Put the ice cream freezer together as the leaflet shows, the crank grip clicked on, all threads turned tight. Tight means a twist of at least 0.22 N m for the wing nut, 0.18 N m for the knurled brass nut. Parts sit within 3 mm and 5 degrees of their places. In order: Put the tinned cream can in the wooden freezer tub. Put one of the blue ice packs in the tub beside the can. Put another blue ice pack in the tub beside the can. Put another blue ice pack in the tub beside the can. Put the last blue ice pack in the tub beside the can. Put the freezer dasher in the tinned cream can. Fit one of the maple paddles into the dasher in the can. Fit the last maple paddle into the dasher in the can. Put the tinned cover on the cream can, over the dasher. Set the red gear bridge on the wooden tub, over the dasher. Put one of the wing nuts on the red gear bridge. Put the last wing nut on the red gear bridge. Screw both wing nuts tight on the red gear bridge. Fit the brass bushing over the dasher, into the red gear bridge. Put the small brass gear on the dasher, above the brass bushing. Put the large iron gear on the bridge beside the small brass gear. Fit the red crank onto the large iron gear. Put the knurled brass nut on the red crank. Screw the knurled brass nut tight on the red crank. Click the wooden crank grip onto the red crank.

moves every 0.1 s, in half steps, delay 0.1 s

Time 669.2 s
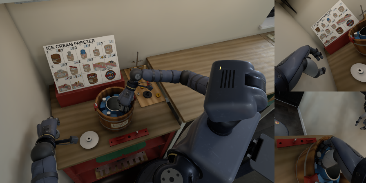C551 R499722398492600502458498409026t514525624i524566625m505566625r490542556l478541552e587686434 L422688345488594532531534411032t514476624i524430625m506429625r490460566l479461560e467646236

Rt501497500r500498507l501498506
Rt500500501m501502501r500499504
Rl500500503
Rt500501500r500500502l500500502
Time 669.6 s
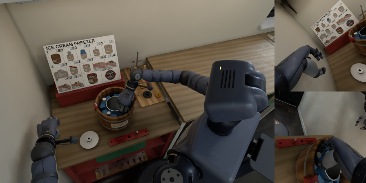C551 R499722398492600502458498409033t515523625i524570625m506571625r490540562l479539557e587686434 L422688345488594532531534411032t514476624i524430625m506429625r490460566l479461560e467646235

Rr500500502l500500502
Rr500500502
R500496500r500500502
R500476500
R500454500
R500446500
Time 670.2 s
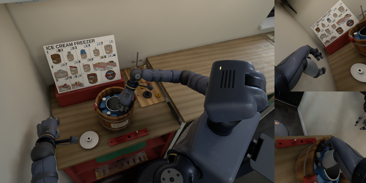C551 R499719398492600502458498409032t515523624i524570625m506571626r490540565l478539559e586685434 L422688345488594532531534411032t514476624i524430625m506429625r490460566l479461560e467646236

R502450499
R502470499
R500488500
hold
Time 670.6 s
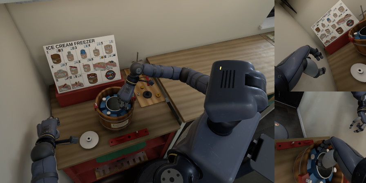C551 R499711398492600502458498409032t515523624i524570625m506571626r490540566l478539559e585682436 L422688345488594532531534411032t514476624i524430625m506429625r490460566l479461560e467646236

hold
R503516503496500495500m500499499
R506532504494500489500t501504500i500498500m500497499
R505538503t500502500m500498500
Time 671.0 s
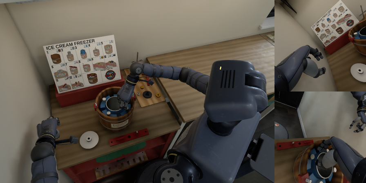C551 R500712398493600501458498409032t515523624i524570625m506571625r490540566l478539559e585682435 L422688345488594532531534411032t514476624i524430625m506429625r490460566l479461560e467646236

R501536502t501505499i500497499m500497499
R501534502t500499500i499500500m500501500
R502528499i500500501m500500501
R502516499i500501501m500501501
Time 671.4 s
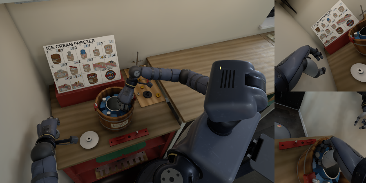C551 R500720399496600499458498409026t515527624i524567625m506568624r490540566l478539559e586685434 L422688345488594532531534411032t514476624i524430625m506429625r490460566l479461560e467646236

R500506500
hold
Rt500503501i500494500m500495500
R500500500t500504501
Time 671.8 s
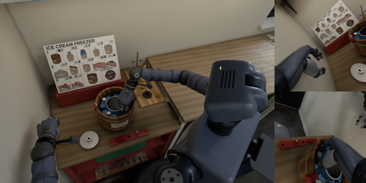C551 R500722399496600499458498409028t515525624i524568626m506569626r490540566l478539559e586686433 L422688345488594532531534411032t514476624i524430625m506429625r490460566l479461560e467646236

Rt500505500i500493500m500494500
Rt500506500i500493500m500494500
R500500500t500506500i500493500m500494500
Rt500501500i500499499m500494500
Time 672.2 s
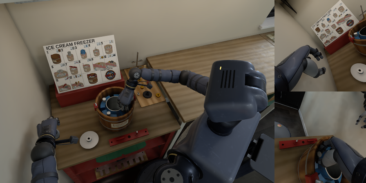C551 R500722399496600499458498409018t515529625i524562626m506562626r490540566l478539559e586686433 L422688345488594532531534411032t514476624i524430625m506429625r490460566l479461560e467646236

Rt500506498i499495498m500498499
Rt501512496i498492497m500496497r500500498l501500499
Rt501517495i498490497m499494496r500500497l501500497
Rt501513496i499492497m499495497
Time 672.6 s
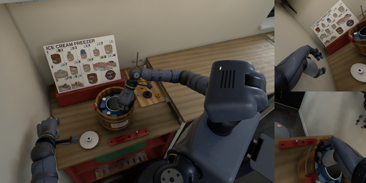C551 R500722399496600499458498409015t515530625i524560626m507560625r490540565l479539559e586686433 L422688345488594532531534411032t514476624i524430625m506429625r490460566l479461560e467646235

Rr500500497
Rt502513496i498491497r500500497l500500498
Rl500500498
Rt502514496r500500497l500501498
Rl501501498
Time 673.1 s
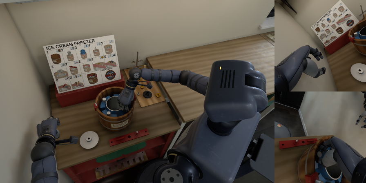C551 R500722399496600499457498410014t515531624i524560626m506559625r490540560l479539555e586686433 L422688345488594532531534411032t514476624i524430625m506429625r490460566l479461560e467646236

Rr500501497l500501498
Rl500501498
Rt502515495i498490497m500495498
Rr499501499l500501498
hold
Rt502516495r499501499
Rr500501499
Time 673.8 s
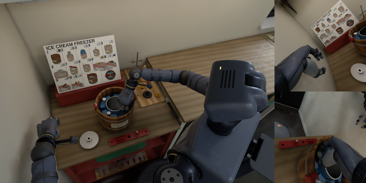C551 R500722399496600499458498410014t515531624i524560626m506559625r490542557l478542551e586686433 L422688345488594532531534411032t514476624i524430625m506429625r490460566l479461560e467646236

Ri498490497
Rt502517495i498489497
Rr500501500
hold
R500492500
R502486499
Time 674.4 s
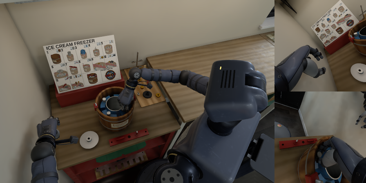C551 R500722399496600499457498410014t515531624i524560626m506559625r490543556l478542551e586686433 L422688345488594532531534411032t514476624i524430625m506429625r490460566l479461560e467646236

R499482498
R499482496
R497482492501498504500
R497490492
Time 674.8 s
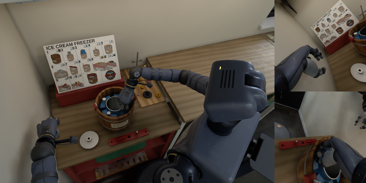C551 R500719398496600499458498410014t514531624i524560627m506559625r490543556l478542551e585685434 L422688345488594532531534411032t514476624i524430625m506429625r490460566l479461560e467646235

R496498495
R496506499501500502500
R496508501
R496508501
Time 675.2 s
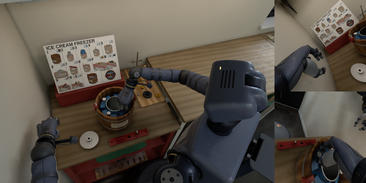C551 R499719398494600500458498409014t514531624i524560627m506559625r490543556l478542551e585686433 L422688345488594532531534411032t514476624i524430625m506429625r490460566l479461560e467646235

R498506501
R500504500
R502504499
R502504499
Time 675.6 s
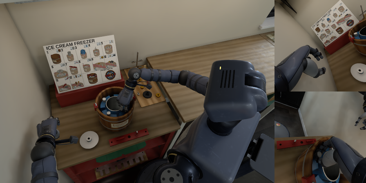C551 R499721398494600500458497409014t514531624i524560627m506559625r490543556l478542551e585686433 L422688345488594532531534411032t514476624i524430625m506429625r490460566l479461560e467646236

R502502499
R500502500
hold
R499502498
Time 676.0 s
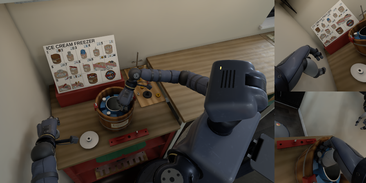C551 R499722398494600500458497409014t514531624i524560626m506559625r490543556l478542551e585686433 L422688345488594532531534411032t514476624i524430625m506429625r490460566l479461560e467646236

hold
R502500499i498488495
R503502501t502513497i499491497m500496499
Rt501504499i499497499m500499500
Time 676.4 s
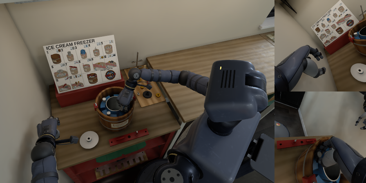C551 R499722398494600500458498409014t515531624i524560626m506559625r490543556l478542551e585686433 L422688345488594532531534411032t514476624i524430625m506429625r490460566l479461560e467646236

Rt500499500i500501500m500501500
Rt500499500i499503501m500503500
Rt500498500i500504500m500504500
Rt500497499i500505500m500505500
